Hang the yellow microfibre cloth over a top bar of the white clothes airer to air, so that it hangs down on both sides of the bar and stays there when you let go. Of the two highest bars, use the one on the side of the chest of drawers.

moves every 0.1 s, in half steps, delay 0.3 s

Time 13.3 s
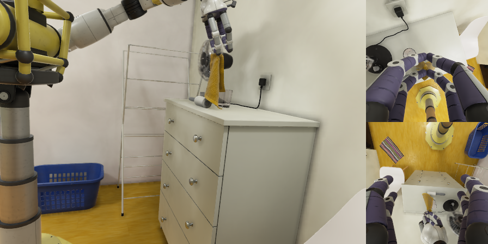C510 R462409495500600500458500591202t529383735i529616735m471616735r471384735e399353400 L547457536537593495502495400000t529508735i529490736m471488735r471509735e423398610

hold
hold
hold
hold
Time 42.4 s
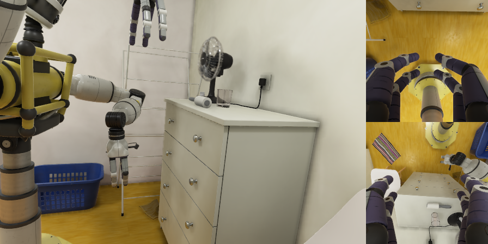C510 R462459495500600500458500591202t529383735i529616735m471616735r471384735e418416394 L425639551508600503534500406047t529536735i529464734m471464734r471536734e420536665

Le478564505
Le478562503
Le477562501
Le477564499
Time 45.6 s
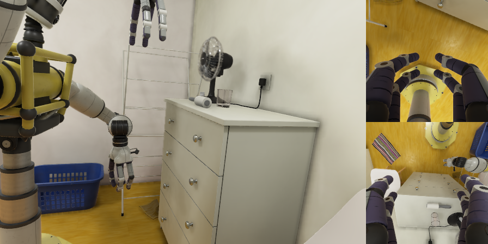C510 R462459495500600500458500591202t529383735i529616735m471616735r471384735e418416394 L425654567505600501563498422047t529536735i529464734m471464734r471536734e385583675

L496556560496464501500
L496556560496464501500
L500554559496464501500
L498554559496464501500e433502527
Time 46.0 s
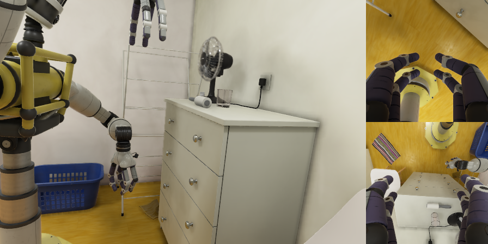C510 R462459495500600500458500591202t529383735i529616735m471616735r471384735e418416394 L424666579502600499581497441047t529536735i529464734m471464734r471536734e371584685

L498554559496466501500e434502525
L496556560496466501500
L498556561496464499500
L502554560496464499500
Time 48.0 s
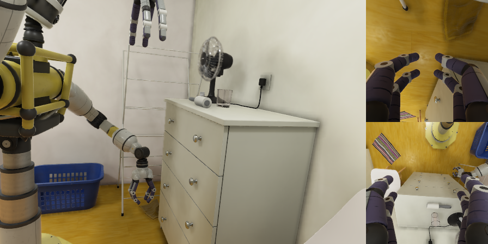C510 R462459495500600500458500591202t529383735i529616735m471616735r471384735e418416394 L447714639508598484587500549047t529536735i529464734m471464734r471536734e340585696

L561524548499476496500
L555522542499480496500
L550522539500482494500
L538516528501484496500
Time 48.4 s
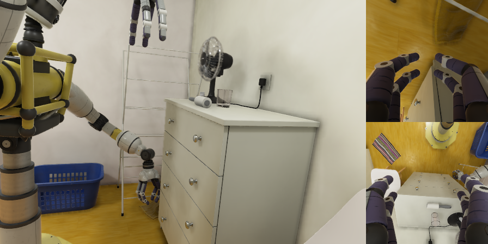C510 R462459495500600500458500591202t529383735i529616735m471616735r471384735e418416394 L460720649513598483577501563047t529536735i529464734m471464734r471536734e344589692

L524510516501490496500
L513502508503494497500
hold
hold
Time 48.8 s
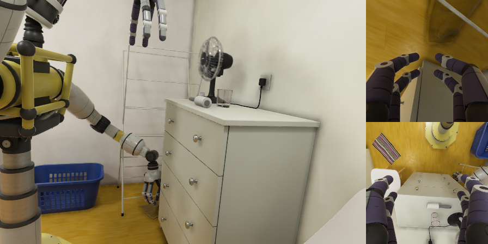C510 R462459495500600500458500591202t529383735i529616735m471616735r471384735e418416394 L469724657516597482569502573047t529536735i529464734m471464734r471536734e350592688

hold
hold
hold
L505514503
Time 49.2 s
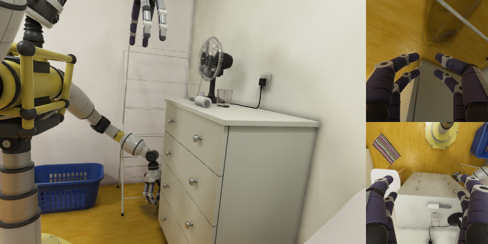C510 R462459495500600500458500591202t529383735i529616735m471616735r471384735e418416394 L470724657518597484567500574047t529536735i529464734m471464734r471536734e350592688

L509528508500502500500
L514546512
L518556517
L521564519
L519568519501502497500
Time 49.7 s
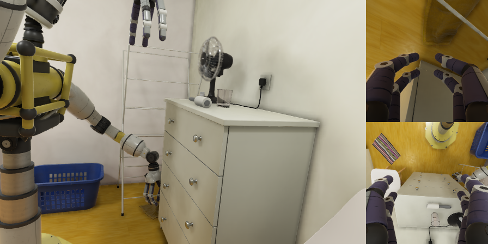C510 R462459495500600500458500591202t529383735i529616735m471616735r471384735e418416394 L471727658517597483568500573047t529536735i529464734m471464734r471536734e351594686

L516564516
L510556512
L506548506506498498500
L503544503
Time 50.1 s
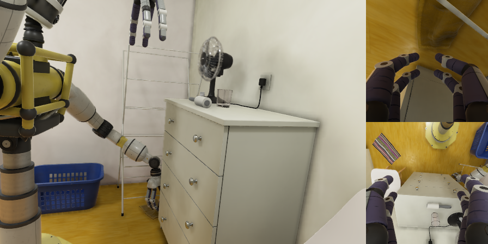C510 R462459495500600500458500591202t529383735i529616735m471616735r471384735e418416394 L475740662517597482569502572047t529536735i529464734m471464734r471536734e359599678

L503536501
L500530500
L500524500
L500520500
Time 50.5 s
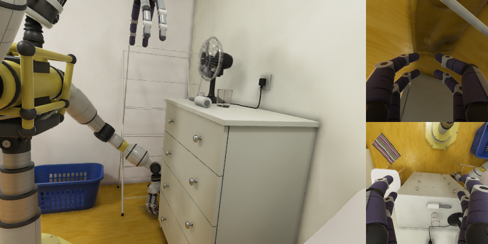C510 R462459495500600500458500591202t529383735i529616735m471616735r471384735e418416394 L476750663517597482569501572047t529536735i529464734m471464734r471536734e364604670

L500512500
hold
hold
hold
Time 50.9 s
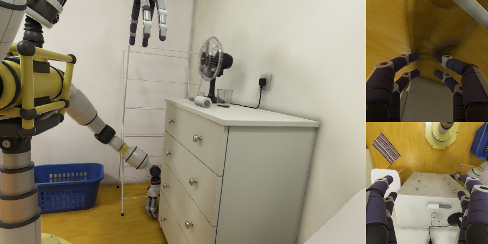C510 R462459495500600500458500591202t529383735i529616735m471616735r471384735e418416394 L476756663517597483569500572047t529536735i529464734m471464734r471536734e367606666

L500504500
L502508499
hold
L500504500
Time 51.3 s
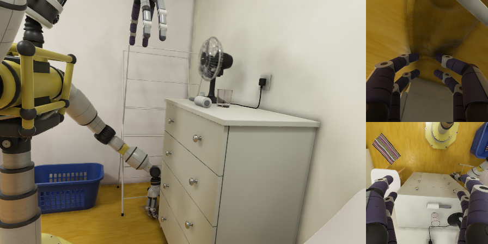C510 R462459495500600500458500591202t529383735i529616735m471616735r471384735e418416394 L476757663518597484569500573047t529536735i529464734m471464734r471536734e366606666

hold
hold
L500506500t500495500i500504500m500504500r500495500
L500508500
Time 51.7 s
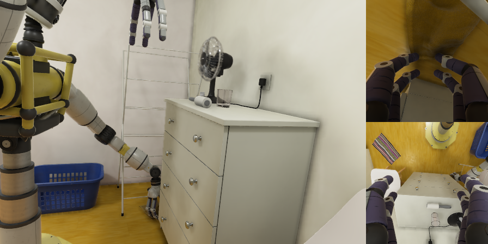C510 R462459495500600500458500591202t529383735i529616735m471616735r471384735e418416394 L477757663517597484569500573047t530536734i529464734m471464734r471536734e367606665

Lt500495500i500500501m500504500r500495500
Lt500495500m500504500r500495500
Lt500495500m500504500r500495500
Lt500494500m500504500r500495500
Lt500494500m500504500r500495500
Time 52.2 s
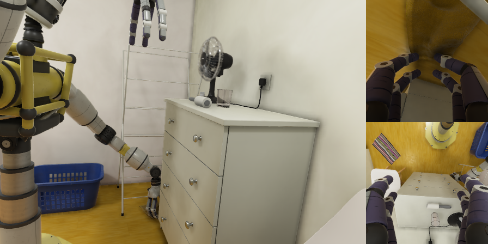C510 R461459495500600500458500591202t529383735i529616735m471616735r471384735e418416394 L477757664517597484569500573044t529532735i529463735m471468734r471531734e368606665

Lt500494499m500504500r500495500
Lt500494499m500504500r500495500
Lt500494499m500504500r500495500
Lt500495500m500504500r500495500
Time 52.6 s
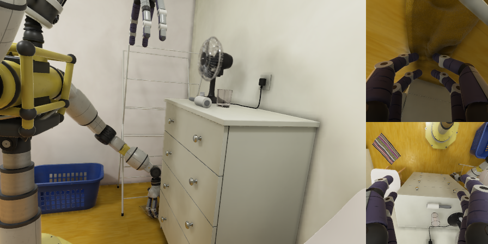C510 R461459495500600500458500591202t529383735i529616735m471616735r471384735e418416394 L477757664517597484569500573039t529527735i529463735m471473734r471525734e368606665

Lt500496500m500504500r500495500
Lt500496500m500504500r500495500
Lt500495500m500504500r500495500
Lt500495500m500504500r500495500
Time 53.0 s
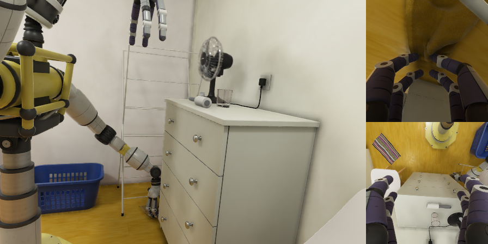C510 R462459495500600500458500591202t529383735i529616735m471616735r471384735e418416394 L477757664517597484569500573032t529521734i529463735m471478734r471519735e368606665

Lt500495500m500504500r500495500
Lt500494500m500504500r500495500
L497506499t500494500m500504500r500495500
L497494499t500499499m500505500r500495500
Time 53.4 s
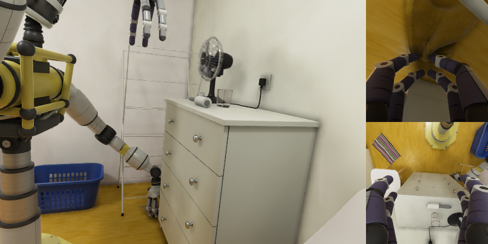C510 R461459495500600500458500591202t529383735i529616735m471616735r471384735e418416394 L477757664517597484569500573028t529516735i529463735m471482734r471513735e368606665

L497478497i500501499m500505500
L497456497m500506499
L494438495m500507499
L489426491i500499500m500508499
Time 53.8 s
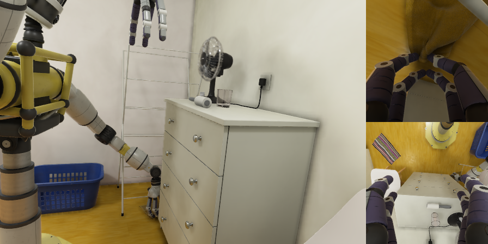C510 R462459495500600500458500591202t529383735i529616735m471616735r471384735e418416394 L477757663517597484569500573022t529511735i529464735m471486735r471509735e367606666

L481418485t500501500
L470410478t500493497i500511497m500514493r500485493
L457406469t500496500i500504500m500503498r500499498
L448408462497508503500i500503501r500499498
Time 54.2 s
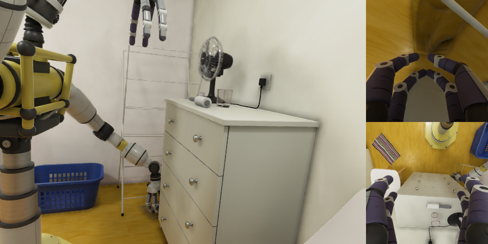C510 R462459495500600500458500591202t529383735i529616735m471616735r471384735e418416394 L475745662518597485568498573024t529513734i529464734m471488736r471510736e360601676

L438416455497512505500i500501502
L433430452500516508500i500503501
L430440449501520510500i500505500
L428446445501522510500i500505500
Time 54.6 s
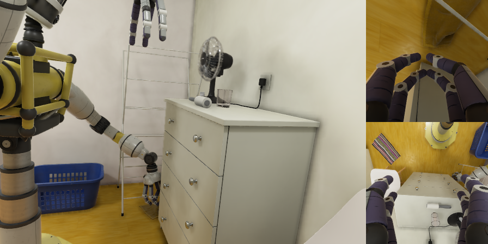C510 R462459495500600500458500591202t529383735i529616735m471616735r471384735e419416394 L467726657519597486569497572015t529509734i529469734m471489736r471511736e348592689

L427448441501522510500i500505500
L430448436503524510500i500505500
L436446430503526510500i500505500
L444446421505530509500i500505500
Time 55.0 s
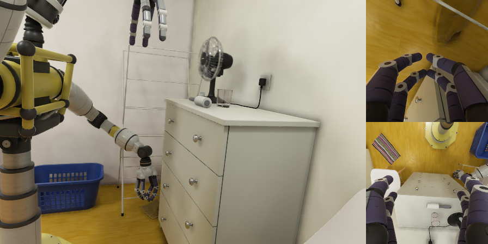C510 R462459495500600500458500591202t529383735i529616735m471616735r471384735e418416394 L453712646514598487578497563010t529509734i529473735m471489736r471512736e340584697

L451444417505532509500i500505500
L461448416504536507500i500505500
L470452417504538507500i500505500
L482460428504536505500i500505500
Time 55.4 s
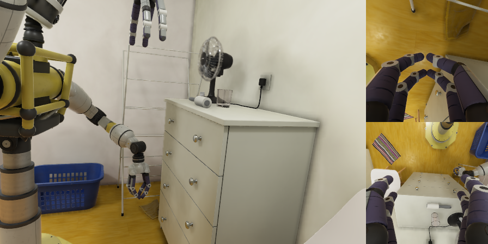C510 R462459495500600500458500591202t529383735i529616735m471616735r471384735e418416394 L439701632509599490588497548004t529509734i529479735m471489736r471512736e337579700

L489468437504534505500i500506500
L491466432504534505500i500506500
L493458418506536505500t500495498i500509496m500511495r500489495
L496456413505536503500t500497499i500504497m500507497r500493497
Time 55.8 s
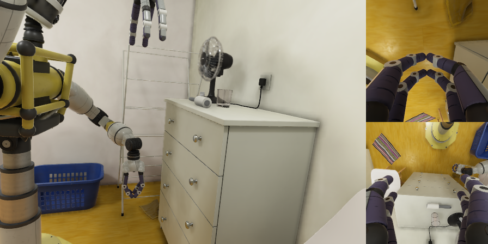C510 R462459495500600500458500591202t529383735i529616735m471616735r471384735e418416394 L432691616505600493597497524000t529509734i529485735m471489736r471512736e342581698

L497458415505536503500
L498458415505536503500t500497499e572520456
L502460418505536503500m500505498r500494498
L504460413503538503500t500498499
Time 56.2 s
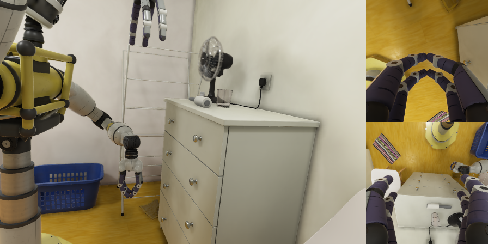C510 R462459495500600500458500591202t529383735i529616735m471616735r471384735e418416394 L431683600502600496600498499000t529510734i529488735m471490735r471511735e352585692

L506460412503536503500r500495498
L509458409501536502500i500504499
L512458410501536502500m500504498
L514460410499536503500
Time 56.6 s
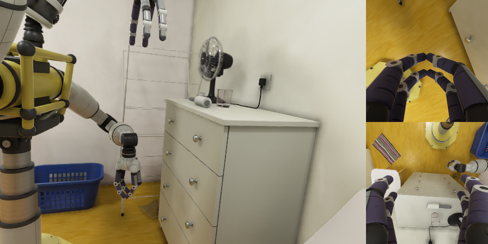C510 R462459495500600500458500591202t529383735i529616735m471616735r471384735e418416394 L430674583501600500596499472000t529509734i529487734m471489735r471511735e366589683

L517462407499536503500
L519462408498536501500i500503498r500496498
L520460410500536500500
L521462414500536500500m500504498
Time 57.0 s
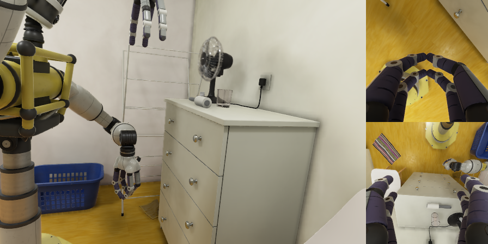C510 R462459495500600500458500591202t529383735i529616735m471616735r471384735e418416394 L433665564500600500585500448000t529509734i529487735m471489735r471511735e383592670

L522464416498534501500t500499499r500496498
L519470425498528501500e571460451
L516474438497524499500e564452463
L513482460497516499500e537468478
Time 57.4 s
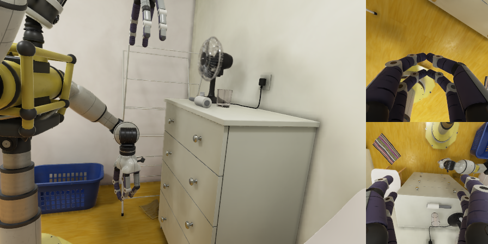C510 R462459495500600500458500591202t529383735i529616735m471616735r471384735e418416394 L436658547500600501571501429000t529509734i529487734m471489735r471511735e399591654

L505490475496510501500m500503498
L503496491
Lr500497498
L500500500497500499500
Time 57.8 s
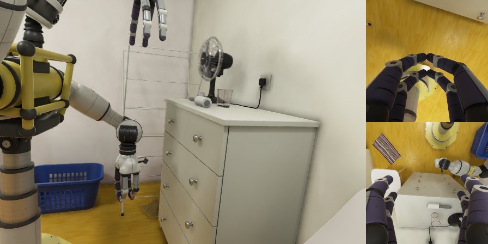C510 R462459495500600500458500591202t529383735i529616735m471616735r471384735e418416394 L440652532500600501554501416000t529509734i529487734m471489735r471511735e412584644

hold
L499500503m500503499
L499506511500494500500t500507501i500495500m500494500r500506500
L496514522500488500500t500522501i500481501m500477501r500523501
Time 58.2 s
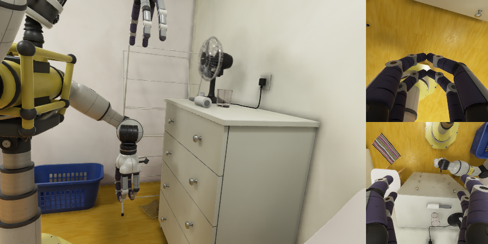C510 R462459495500600500458500591202t529383735i529616735m471616735r471384735e418416394 L441651530500600500552500415000t529509734i529487734m471489734r471511734e412583643

L492526540498482501500t500528501i500472501m500467501r500528501
L488534556496476501500t500524499i500476500r500527500
L487542571496470501500t500513500r500515500
L483548581498466501500t500505500i500495500r500506500
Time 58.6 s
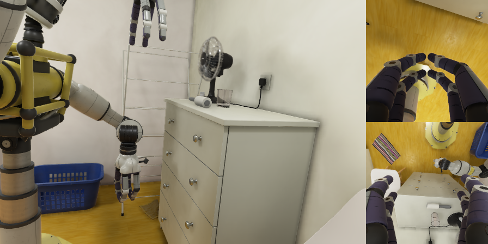C510 R462459495500600500458500591202t529383735i529616735m471616735r471384735e418416394 L440652532500600500556500417013t529519735i529481734m471481734r471519734e410584645

L483552585498464501500m500500499
L483552585496464501500
L483550585496464501500m500501500
L483550585499464503500r500499500
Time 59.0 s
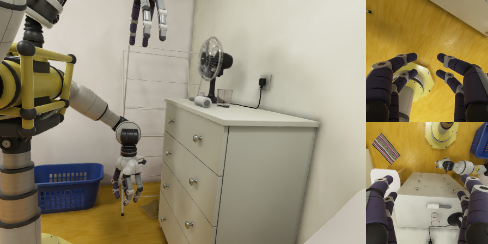C510 R462459495500600500458500591202t529383735i529616735m471616735r471384735e418416393 L437661546500600498572499430060t529543735i529457734m471455735r471544735e398587659

L483552585499462503500
L483552585498462501500m500501500r500499500
L482550583498464501500
L483550585498464501500
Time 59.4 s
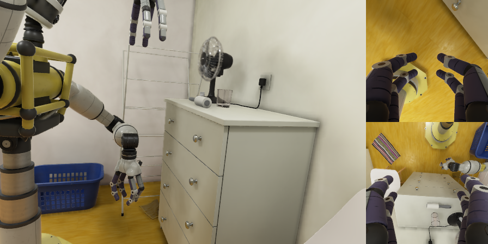C510 R462459495500600500458500591202t529383735i529616735m471616735r471384735e418416393 L434671564499600495588498452060t529543735i529457735m471456735r471544735e382589674

L483552587498464501500
L483550587498464501500
L485550586498462501500
L490552589497462499500
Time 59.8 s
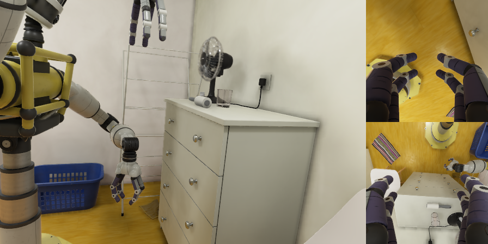C510 R462459495500600500458500591202t529383735i529616735m471616735r471384735e418416393 L430682582499600493598499478060t529543735i529457735m471457735r471543735e365587685

L496552589497464499500
L507550590497464499500
L516548585497468499500e465480523
L523544581497472497500
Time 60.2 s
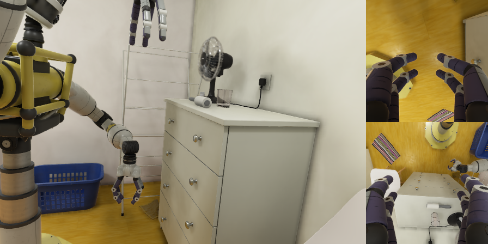C510 R462459495500600500458500591202t529383735i529616735m471616735r471384735e418416393 L428692597500600491600500502060t529543735i529457735m471457735r471543735e351584694

L531542578497474497500
L536540577497476497500
L545536570496478495500
L551534568496478495500
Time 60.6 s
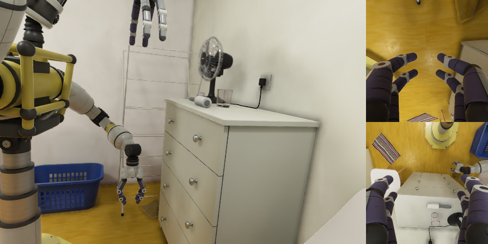C510 R462459495500600500458500591202t529383735i529616735m471616735r471384735e418417394 L431703617503599489596500529060t529543735i529457735m471457735r471543735e343580698

L556532564496480495500
L562532564498478494500
L563530562498478494500
L562528558498478494500
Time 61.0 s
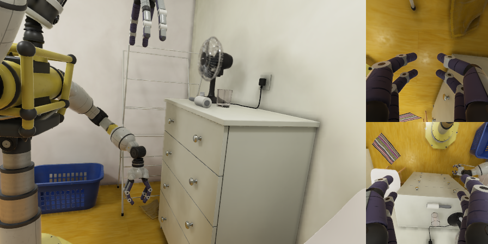C510 R462459495500600500458500591202t529383735i529616735m471616735r471384735e418417394 L438711631506599486590501543060t529543735i529457735m471457735r471543735e341580699

L563530560498478494500
L560530559498478494500
L557526555500480494500
L548524546500482494500
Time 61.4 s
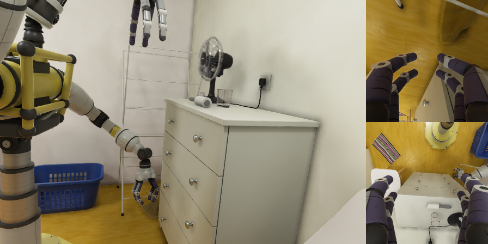C510 R462459495500600500458500591202t529383735i529616735m471616735r471384735e418416394 L451717644510598484582501557060t529543735i529457735m471457735r471543735e345583696

L538518534501486496500
L524512522501492496500
L511504509503496497500
L503502503
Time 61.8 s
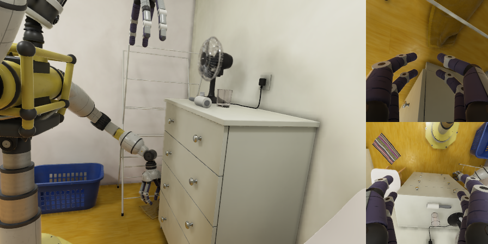C510 R462459495500600500458500591202t529383735i529616735m471616735r471384735e418416394 L465724658515597482572502570060t529543735i529457735m471457735r471543735e350588692

hold
hold
hold
hold
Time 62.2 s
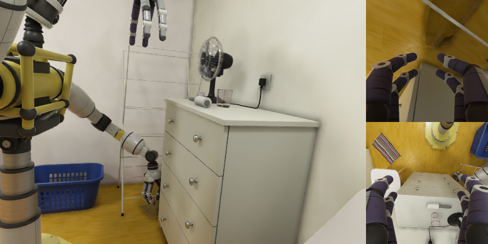C510 R462459495500600500458500591202t529383735i529616735m471616735r471384735e418417394 L468725661517597483569501572060t529543735i529457735m471457735r471543735e351589690

L507512502t500502500i500498500m500498500r500502500
L514528506503502501500
L522546510503502503500
L528558514505502503500
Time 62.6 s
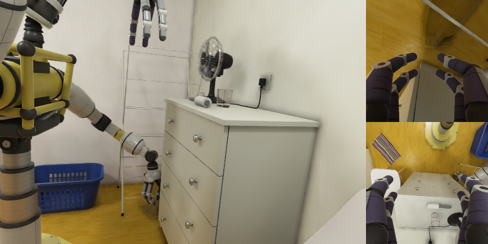C510 R462459495500600500458500591202t529383735i529616735m471616735r471384735e418417394 L468726661517597483569500572060t529543735i529457735m471457735r471543735e351589690

L528566514505502503500
L528566514505502503500
L521560512506502500500
L513556507
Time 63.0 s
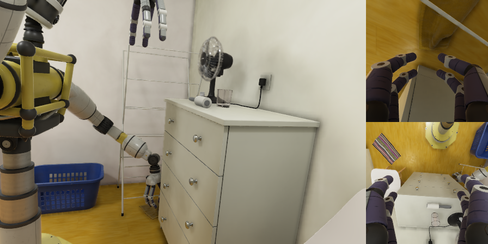C510 R462459495500600500458500591202t529383735i529616735m471616735r471384735e418416394 L472734663515598484570501571064t529545735i529455735m471455735r471545735e358594684

L508550504
L505544503
L501536502
L498530501
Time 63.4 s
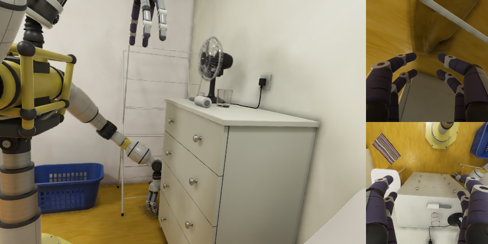C510 R462459495500600500458500591202t529383735i529616735m471616735r471384735e418416394 L476747665513598484572502570064t529545735i529455735m471455735r471545735e367600673

L500524500
L500520500
L500512500
hold
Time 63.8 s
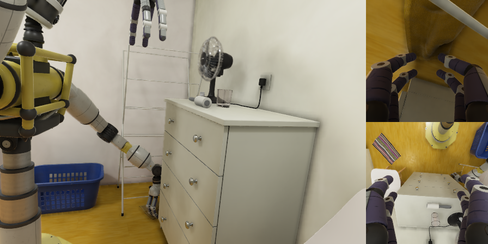C510 R462459495500600500458500591202t529383735i529616735m471616735r471384735e418416394 L477755665513598485572501570064t529545735i529455735m471455735r471545735e371603667

hold
L500506500t500495500i500505500m500505500r500495500
hold
Lt500495500i500501500m500505500r500495500
